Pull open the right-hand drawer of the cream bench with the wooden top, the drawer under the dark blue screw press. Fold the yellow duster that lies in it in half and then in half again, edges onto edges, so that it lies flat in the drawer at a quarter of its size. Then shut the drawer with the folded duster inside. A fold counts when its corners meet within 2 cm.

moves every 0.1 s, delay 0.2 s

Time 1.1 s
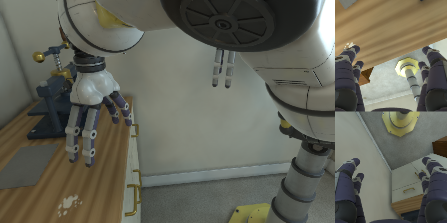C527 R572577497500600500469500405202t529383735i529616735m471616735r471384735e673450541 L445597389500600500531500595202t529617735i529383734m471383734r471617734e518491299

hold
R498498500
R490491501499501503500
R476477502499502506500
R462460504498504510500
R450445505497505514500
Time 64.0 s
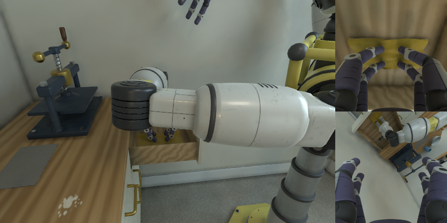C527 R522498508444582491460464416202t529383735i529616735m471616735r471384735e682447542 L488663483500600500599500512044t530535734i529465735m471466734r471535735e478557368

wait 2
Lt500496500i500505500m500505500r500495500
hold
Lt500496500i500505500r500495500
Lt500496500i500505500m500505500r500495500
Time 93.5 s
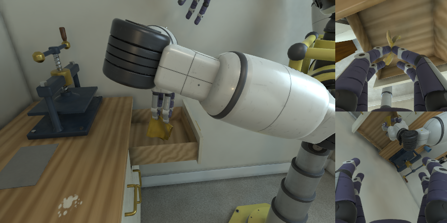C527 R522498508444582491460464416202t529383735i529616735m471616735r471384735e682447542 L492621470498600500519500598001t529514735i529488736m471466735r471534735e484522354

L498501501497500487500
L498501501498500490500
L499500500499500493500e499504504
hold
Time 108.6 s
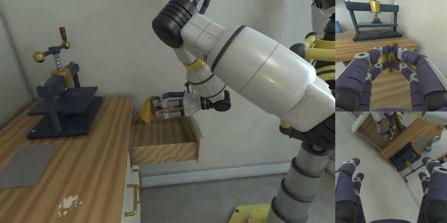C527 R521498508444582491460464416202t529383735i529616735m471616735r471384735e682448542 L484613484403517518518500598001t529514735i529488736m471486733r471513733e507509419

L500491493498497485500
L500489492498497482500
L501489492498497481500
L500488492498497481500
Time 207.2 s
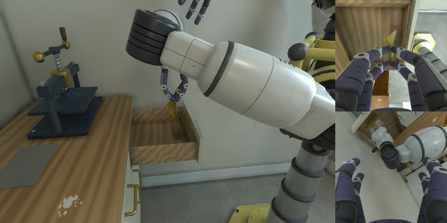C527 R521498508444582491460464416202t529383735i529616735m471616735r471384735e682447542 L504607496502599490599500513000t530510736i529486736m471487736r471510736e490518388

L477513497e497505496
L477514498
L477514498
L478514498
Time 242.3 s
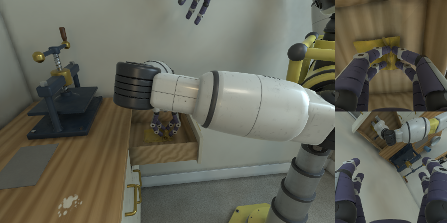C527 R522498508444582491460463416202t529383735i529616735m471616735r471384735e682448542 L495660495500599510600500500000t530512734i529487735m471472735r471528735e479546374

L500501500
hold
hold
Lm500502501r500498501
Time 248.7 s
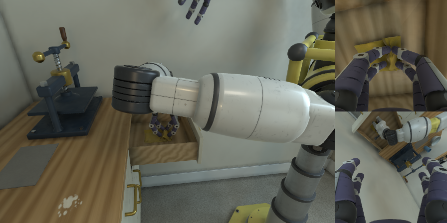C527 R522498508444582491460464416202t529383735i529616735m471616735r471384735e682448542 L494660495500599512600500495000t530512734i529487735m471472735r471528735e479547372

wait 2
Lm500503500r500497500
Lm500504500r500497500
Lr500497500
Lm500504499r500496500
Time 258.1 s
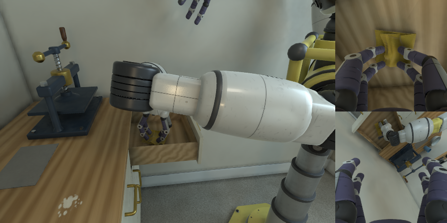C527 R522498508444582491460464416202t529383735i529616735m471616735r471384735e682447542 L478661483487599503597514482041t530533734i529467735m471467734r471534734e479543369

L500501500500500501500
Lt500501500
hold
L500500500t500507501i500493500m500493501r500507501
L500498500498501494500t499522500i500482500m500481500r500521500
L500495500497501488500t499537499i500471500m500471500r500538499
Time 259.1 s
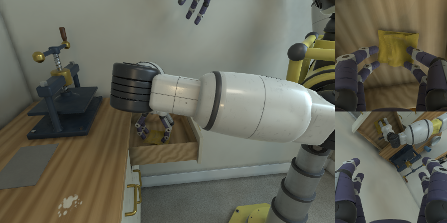C527 R521498508444582491460464416202t529383735i529616735m471616735r471384735e682447542 L479659483500600500598500480114t529574734i529435735m471435735r471573734e479545369

L503500500500502499500t500497500i500509499m500509499r500495500
L503500499500502499500t501500500i500500499m500500499r500500499
L503501499499502499500t500495500i500502500m500502500r500495500
L502501500499502499500t500498500i500494500m500494500r500499500
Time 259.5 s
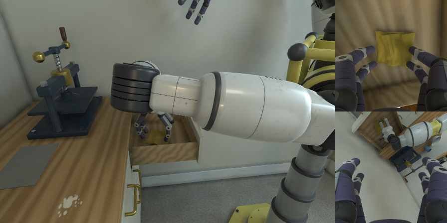C527 R521498508444582491460464416202t529383735i529616735m471616735r471384735e682448542 L481659483503600499597497476106t529570735i529439734m471439734r471568734e479545369

L502502500
L502503500500500499500i500496500m500496500r500501500
L503504500
L502504500
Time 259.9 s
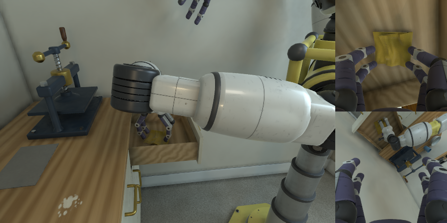C527 R522498508444582491460464416202t529383735i529616735m471616735r471384735e682448542 L482659483504600499597496475109t529568735i529433734m471433734r471567735e479546370

L502505500
L501505500500500501500
L500505500
L500504500
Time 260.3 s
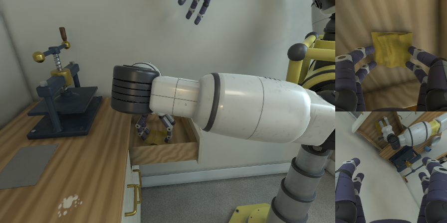C527 R522498508444582491460464416202t529383735i529616735m471616735r471384735e682448542 L482661483504600499597495475109t529568735i529433734m471433734r471567735e479547371

hold
hold
L502500499501500502500t500495500i500505500m500505500r500495500
L503499499501500503500
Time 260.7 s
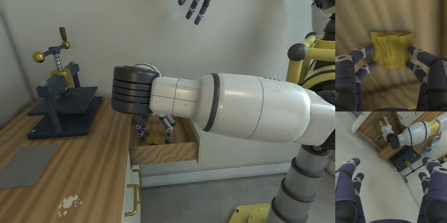C527 R522498508444582491460464416202t529383735i529616735m471616735r471384735e682448542 L482662483503600499597497475109t529568735i529433734m471433734r471567735e479547371

L504498499501500502500t500495500i500505500m500505500r500495500
L504499499t500499500i500501500m500501500r500499500
Lt500496500i500505500m500505500r500495500
L502500499t500493499i500510499m500510499r500490499
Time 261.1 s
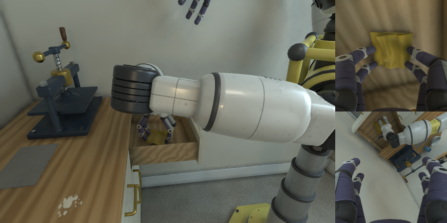C527 R522498508444582491460464416202t529383735i529616735m471616735r471384735e682448542 L484662483500600500597500475100t529563735i529437734m471437734r471563735e479546369

L501500500500500499500t500492499i500511499m500511499r500489499
L500501500499500498500t500493499i500510499m500510499r500490499
L499502500499500497500t500495500i500506500m500506500
L500502500t500496500r500497500
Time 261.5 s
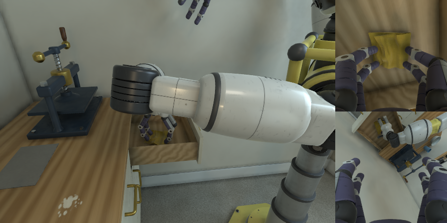C527 R522498508444582491460464416202t529383735i529616735m471616735r471384735e682448542 L484662483501600499597499475081t529555734i529448733m471448733r471552734e479546370

hold
L500501500t500498501m500501501
Li500500501m500500501
hold
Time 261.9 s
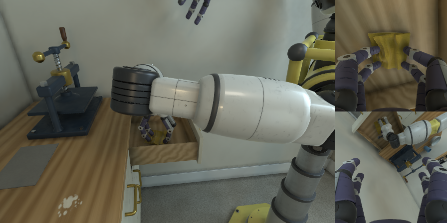C527 R522498508444582491460464416202t529383735i529616735m471616735r471384735e682448542 L484662483503600499597497475074t529550734i529451733m471451734r471550734e479547370

Lt500499500i500500501r500499501
Lm500501500
hold
Lt500499500
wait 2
L500502500t500499500i500501500r500499500
L501503500500500501500
L501503500500500502500
hold
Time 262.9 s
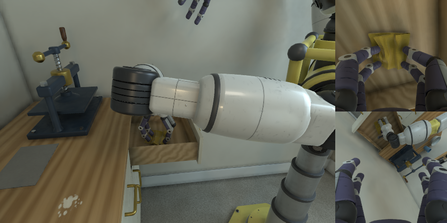C527 R522498508444582491460464416202t529383735i529616735m471616735r471384735e682448542 L484662483502600499597497475071t529549735i529452734m471452734r471549734e479547370

hold
hold
L498503500
L496503500t500504500i500496500m500496500r500504500
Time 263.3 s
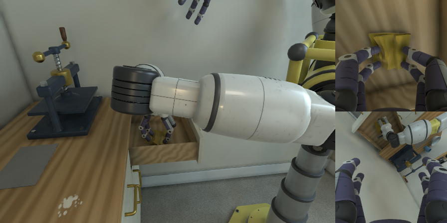C527 R522498508444582491460464416202t529383735i529616735m471616735r471384735e682448542 L484662483502600499597498475070t529548734i529452734m471452734r471549734e479547370

L495502501t500511500i500488500m500489500r500511500
L494502501t500514500i500484500m500485500r500514500
L494503501t500513500i500485500m500486500r500513500
L495502501t500510500i500488501m500489501
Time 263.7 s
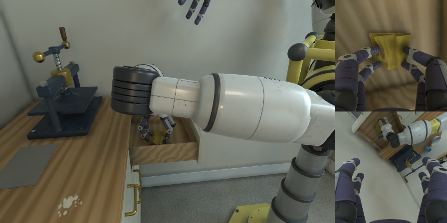C527 R522498508444582491460464416202t529383735i529616735m471616735r471384735e682448542 L483663483502600499597498475082t529555734i529447734m471446734r471555734e479547370

L497502501i500490501m500492501r500503500
Lt500501500i500492501m500493501r500501500
Lt500498500
Li500503500m500503500r500497500
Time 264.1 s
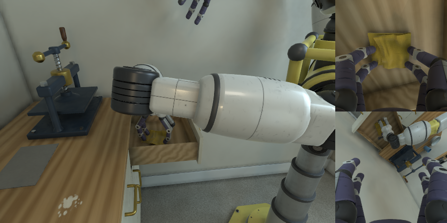C527 R522498508444582491460464416202t529383735i529616735m471616735r471384735e682448542 L481662484501600500597499475107t529566734i529434734m471434735r471564734e479547370

Lt500495500i500510500m500510500r500492500
Lt500494500i500513499m500513499r500489499
Lt500493500i500512499m500512499r500490499
Lt500494499i500508499m500508499
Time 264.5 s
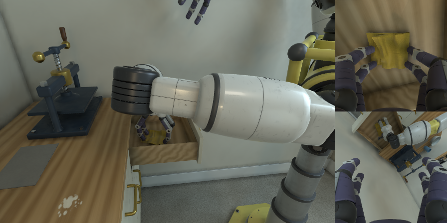C527 R522498508444582491460464416202t529383735i529616735m471616735r471384735e682448542 L481663484500600500597500475096t529561734i529440734m471441734r471558734e479547370

Lt500495500i500505500r500496500
hold
Li500502501m500502501
Lt500498500
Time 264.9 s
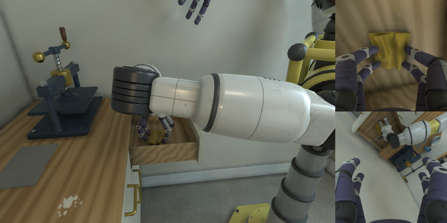C527 R522498508444582491460464416202t529383735i529616735m471616735r471384735e682448542 L481663484501600499597499475083t529555734i529447733m471448734r471552734e479547370

Lr500500501
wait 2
Li500501500r500499500
hold
Lt500502500i500499500m500498500r500502500
Lt500511501i500489501m500489501r500512501
L501502500500500500500t500519500i500480500m500480500r500521500
Lt500518500i500479501m500478500r500521500
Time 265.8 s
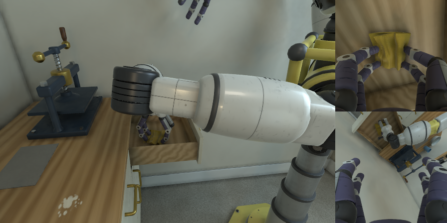C527 R522498508444582491460464416202t529383735i529616735m471616735r471384735e682448542 L481663484501600500597499475084t529556735i529446734m471447734r471554735e479547370

Li500482500m500481500
Li500487500m500487500
Li500491499m500491499
Li500494500m500495499
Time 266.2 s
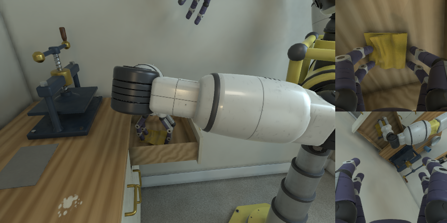C527 R522498508444582491460464416202t529383735i529616735m471616735r471384735e682448542 L481663484500600500597500475124t529574735i529424735m471423735r471574735e479547370

L499500499i500497500m500498500
L500498499i500499500m500501500
L500495500i500501500m500504500
L500491500500500500500i500504500m500505500
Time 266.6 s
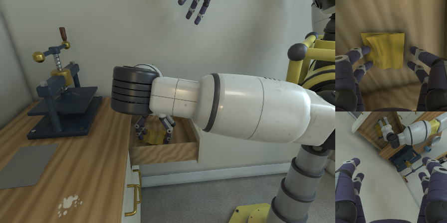C527 R522498508444582491460464416202t529383735i529616735m471616735r471384735e682448542 L481662483500600500597500475129t529574735i529419734m471419734r471574735e479547370

L500488500i500505500m500505500
L501488500
L500491501i500503500
hold
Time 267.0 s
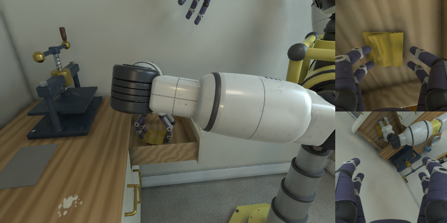C527 R522498508444582491460463416202t529383735i529616735m471616735r471384735e682448542 L481658483500600500597500475125t529574735i529424734m471425734r471574735e479545369

hold
hold
Li500502501m500502501r500499500
Lt500489500i500513501m500513501r500488500
L500500501i500512500
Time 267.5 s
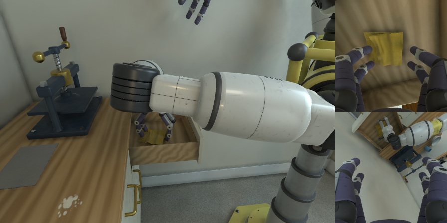C527 R522498508444582491460464416202t529383735i529616735m471616735r471384735e682448542 L481657484500600500597500475124t529574735i529425734m471425734r471574735e479545369

Lt500489500i500512500m500512500r500488500e501495503
L499501501t500489500i500512500m500512500r500488500
L499500502t500489500i500512500m500512500r500488500
L500502501t500488500i500512500m500512500r500488500
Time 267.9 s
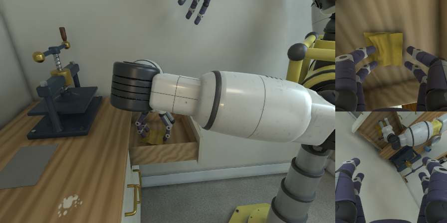C527 R522498508444582491460464416202t529383735i529616735m471616735r471384735e682447542 L481657484500600500597500475095t529561735i529440735m471440735r471560735e480543370

L500501501t500488500i500512500m500513500r500488500
L500501501t500488500i500512500m500512500r500488500
L499500502t500498499i500503499m500504499r500497499
Lt500495499i500508498m500508498r500492498
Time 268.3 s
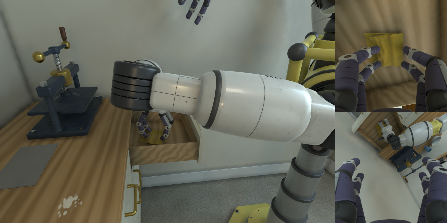C527 R522498508444582491460464416202t529383735i529616735m471616735r471384735e682447542 L481658484500600500597500475064t529545735i529455735m471456735r471545735e480544371

L500501501t500499500i500502500m500502500r500498500
L500501501t500495499i500506499m500506499r500494499
Lt500494499i500508499m500508499r500492499
L499500502t500500501i500501500m500501500r500499500
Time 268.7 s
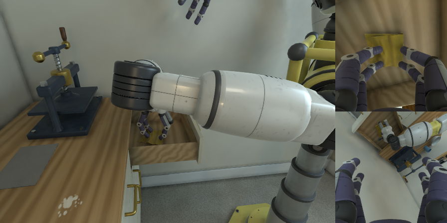C527 R522498508444582491460464416202t529383735i529616735m471616735r471384735e682447542 L481658485500600500597500475054t529540734i529461734m471462734r471539734e480544371

Lt500498501i500503500m500503500r500497500
L499501502t500502501i500496501m500495501r500504501
hold
L500501501r500504501
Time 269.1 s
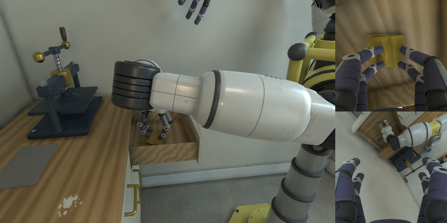C527 R522498508444582491460464416202t529383735i529616735m471616735r471384735e682447542 L480658486500600500597500475049t529539734i529464734m471464734r471536734e480544372

L500500501
hold
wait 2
L500503500t500502500i500497500m500497500r500502500
L500507500
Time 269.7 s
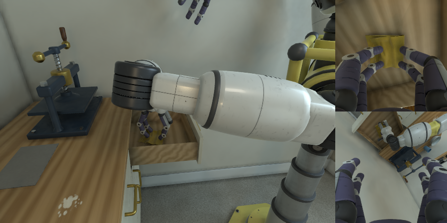C527 R522498508444582491460464416202t529383735i529616735m471616735r471384735e682447542 L480658486500600500597500475053t529540734i529461734m471461734r471540734e480544372

L500509500
L500509500
L500507500
L500505500
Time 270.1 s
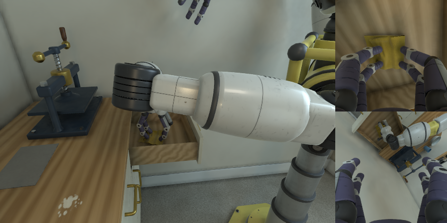C527 R521498508444582491460464416202t529383735i529616735m471616735r471384735e682447542 L480661486500600500597500475058t529542734i529458734m471458734r471541735e479546373

L500503500
Lm500500501
L503502502500497500500i500500501
L507502504500494500500
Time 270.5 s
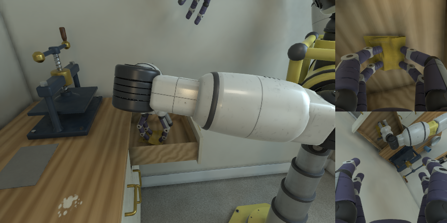C527 R522498508444582491460464416202t529383735i529616735m471616735r471384735e682447542 L480662486500600500597500475058t529542734i529458734m471459734r471541734e479547373

L509502506500492499500
L510502506500491499500
L510502506500491499500
L510502506500491499500
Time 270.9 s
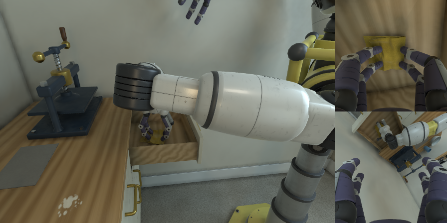C527 R522498508444582491460464416202t529383735i529616735m471616735r471384735e682447542 L483662488500600500599500486058t529542734i529458735m471458735r471541734e480546375

L509502506500491499500
L510502506501491499500
L510502506501491499500
L510502506500491499500m500501500
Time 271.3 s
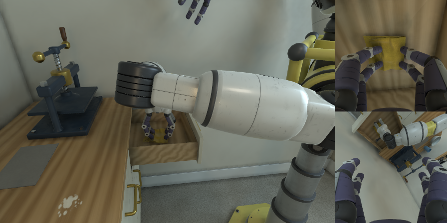C527 R522498508444582491460464416202t529383735i529616735m471616735r471384735e682447542 L487662491499600500600501501058t529542734i529458735m471458735r471541734e480546378

L510502506500492499500
L509502505500493499500
Li500500499
hold
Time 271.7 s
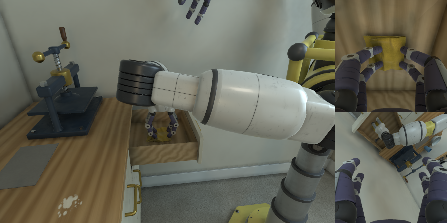C527 R522498508444582491460464416202t529383735i529616735m471616735r471384735e682447542 L490662494499600500599501512058t529542734i529458735m471458735r471541734e481546381

L501499500
L501495500m500501500
L501491500500499500500e501491498
L501488500
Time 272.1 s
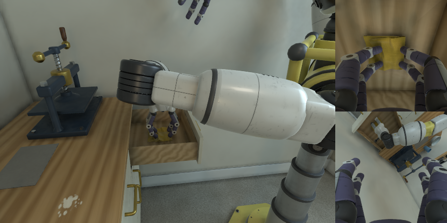C527 R522498508444582491460464416202t529383735i529616735m471616735r471384735e682447542 L490661494500600500599500512058t529542734i529458734m471458735r471541734e481545381

L501491500500500500500i500500501
L500497500
hold
hold
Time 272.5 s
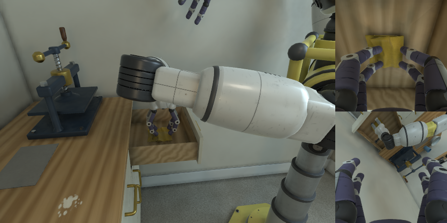C527 R522498508444582491460464416202t529383735i529616735m471616735r471384735e682447542 L491658494500600500599500513058t529542734i529458735m471459735r471541734e481543381

L498500499t500494500i500507500m500506500r500494500
L495500497t500488500i500513500m500512500r500488500
L494501496500500501500t500488500i500513500m500512500r500488500
L494501496t500499499i500504499m500503499r500498499
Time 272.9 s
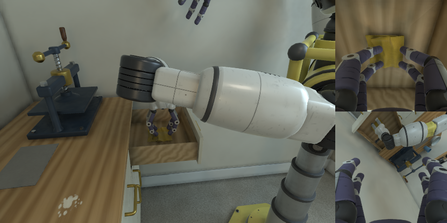C527 R522498508444582491460464416202t529383735i529616735m471616735r471384735e682447542 L490658493500600500599500512046t529536734i529464735m471464735r471536734e481543380

L495501497t500496499i500508498m500507498r500493498
L494501497t500498500i500503499m500502500r500498500
L494502497500500501500t500494499i500507498m500506499r500494499
L494501497t500494499i500508498m500508498r500493498
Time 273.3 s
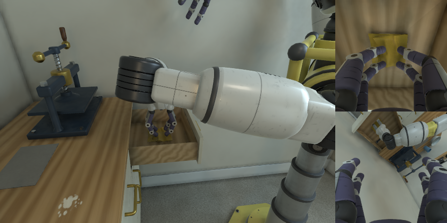C527 R522498508444582491460464416202t529383735i529616735m471616735r471384735e682447542 L487659492499600500599501512029t529529734i529474734m471472734r471528734e481543379

L497500498t500502501i500498501m500499501r500502501
Lt500500501i500500501m500501500r500500501
Lt500503501i500494502m500495502r500504502
hold
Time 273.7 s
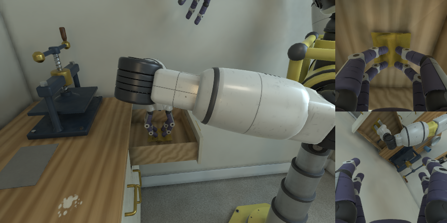C527 R521498508444582491460464416202t529383735i529616735m471616735r471384735e682447542 L486659491498600500599502512026t529528734i529476734m471475734r471527734e481543378

Lt500504501i500494501m500494501r500504501
L500503500500500501500t500503500m500496500
L500505500
L500507500500500501500
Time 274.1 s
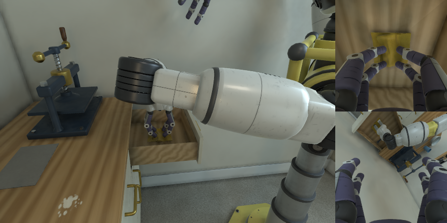C527 R522498508444582491460464416202t529383735i529616735m471616735r471384735e682447542 L486659491498600500599502512034t529530735i529471735m471470735r471529735e481543378

L500506500
L500505500
L500503500
L500502500
